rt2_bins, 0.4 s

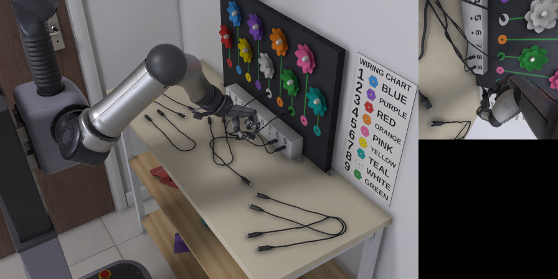R 521 -192 133, 8 -63 -78, 99 12 0, 3, tips 16 27 90, 15 47 92, 6 38 52, -9 36 47. Base. Camera -104 -1130 1013, 36 70 -62, 87 -50 -6

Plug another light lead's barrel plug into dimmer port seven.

0 130 154 128 122 154 230 255 127 127 128 129 127 128 128 128 128 128 128 128 128 128 128
